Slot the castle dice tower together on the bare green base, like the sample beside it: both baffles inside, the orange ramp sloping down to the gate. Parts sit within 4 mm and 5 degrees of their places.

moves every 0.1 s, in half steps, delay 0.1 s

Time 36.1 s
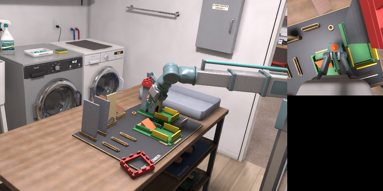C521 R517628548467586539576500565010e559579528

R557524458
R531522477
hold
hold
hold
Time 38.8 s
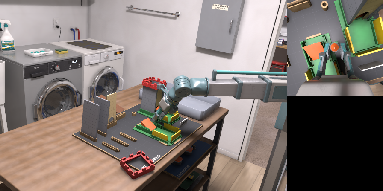C521 R527638540467586539576500564028e571588519

R525386471
R521362476
R514350481
R498348482498498498500
R476358477495496493500
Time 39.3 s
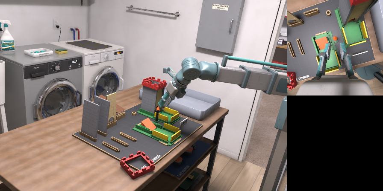C521 R532613534467586539576500564028e576567515

R431400468489494487500
R387446462484490480503
R356488456481486476500
R346508455479484476504
R346516453477484475500
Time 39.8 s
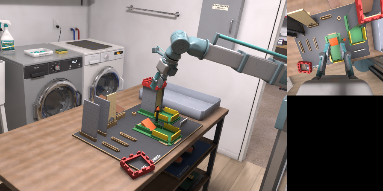C521 R517594527474592530573498569030e556547513

R348518453477484475500
R346518455476484477500
R348518455476484479503
R354518458476486479500
R365520461476486481500
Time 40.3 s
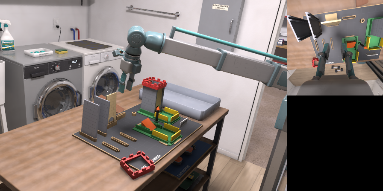C521 R484598517489599512563498577035e514546513

R397528469481490486500
R430532478487492493500
R465526488
hold
hold
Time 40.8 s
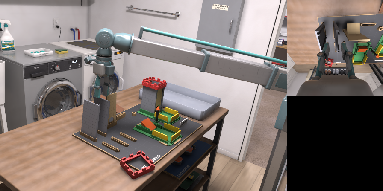C521 R462603511499600499557502582035e488550514

R500500500500500500500
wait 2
R500518500
R502536502498500502500
R500548502
R500546502
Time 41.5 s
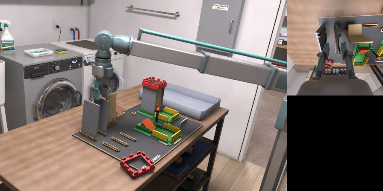C521 R462606511498600498557503582035e488552514

R500532500
hold
hold
R500500500500500500465
hold
hold
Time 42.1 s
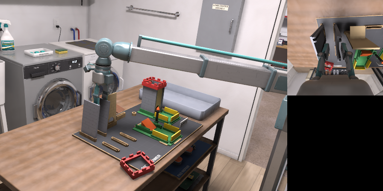C521 R462613511498600497557504582035e488558515

hold
hold
hold
hold
hold
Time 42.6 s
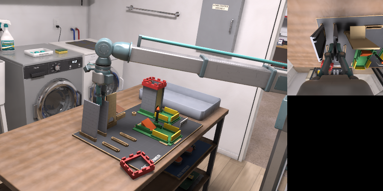C521 R462613511498600497557504582004e488558515

hold
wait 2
R500482500
R502464500500498500500
R510440501500488500500
R522430500500474500500
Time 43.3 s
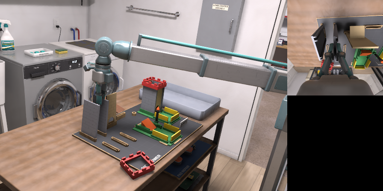C521 R462610511498600497557504582004e488556515

R538440500502454500500
R553460498502434500500
R563478497502422502500
R564488499502418502500
R564492501502416500500
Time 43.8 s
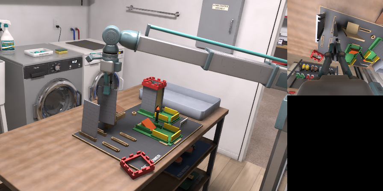C521 R470599511498600497525503597004e496546514

R562492503502416500500
R562494507502416500500
R561494509502416500500
R559492512502416500500
R559492514502416502500
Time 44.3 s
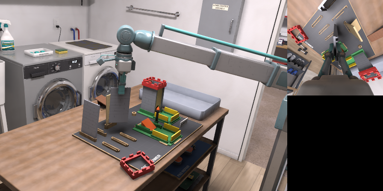C521 R484598512499600498463502593004e509545515

R557492516502416502500
R558494518502416500500
R556494522502416500500
R554494524502416500500
R553494528502416500500
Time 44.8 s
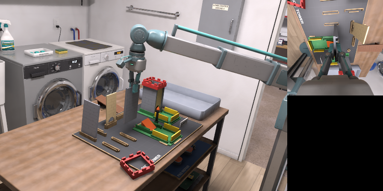C521 R497596515499600498416500554004e521544518

R553492530502416500500
R551492534502416500500
R550492536500416500500
R548492537500416500500
R548494537500416500500
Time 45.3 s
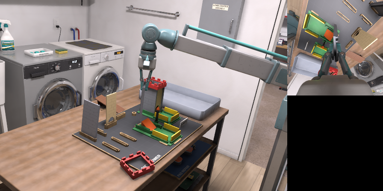C521 R508595522499600499400499494004e532543524

R548494541502416500500
R548496543502416500500
R543508545502418500500
R540522543500424498500
R529538531500444498500
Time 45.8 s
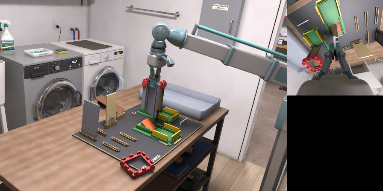C521 R518594531500600499423500436004e542543531

R518546518500464500500
R509536507
hold
hold
hold
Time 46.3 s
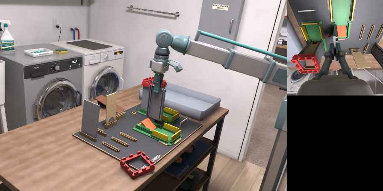C521 R522602535500600500443500418004e547549535

hold
R498510502
R498518502
R498526502
R500526500
R500526500
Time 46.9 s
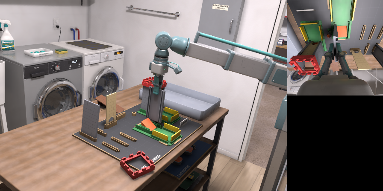C521 R522604536500600500443500418004e546552535

R500526500
R500526500
R500526500
R500518500
hold
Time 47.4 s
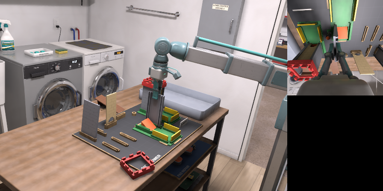C521 R522610536500600500443500418004e546557535

hold
R500502500500500500515
hold
hold
hold
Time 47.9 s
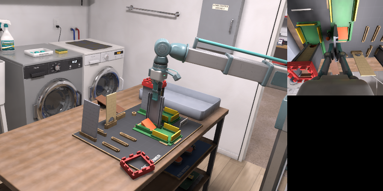C521 R522611536500600500443500418011e546558535

hold
hold
R500478500
R500452500
R496418498
R489400493502500502503
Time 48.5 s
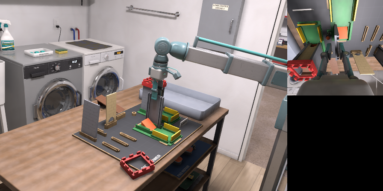C521 R522608536500600500443500418021e546555535

R459408473505500509500
R427434452510500515505
R397472432516500522500
R383502425517500526507
R378518422517500528500
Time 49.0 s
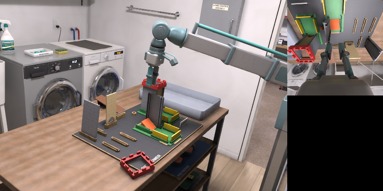C521 R511592529493600505443500418021e540541527

R378524422517500528509
R378526420517500528500
R378526418517500528503
R380526419517500528500
R380526423517500528500
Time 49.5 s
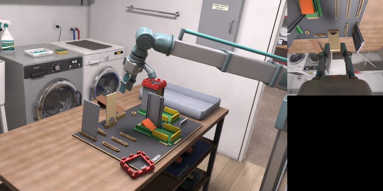C521 R485596512473595517443499418033e525547505

R387526429515500526500
R396528436514500524500
R418530457510500517500
R441528473507500511503
R469520491503500506503
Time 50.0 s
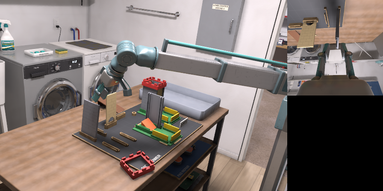C521 R462602497457586528443498418033e510556487

R486510498
hold
hold
hold
hold
R493516505
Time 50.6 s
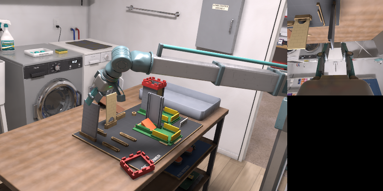C521 R457605496455584529443497418036e507559485

R485530512
R478542516498500502500
R478540516
R487526511
R494512503
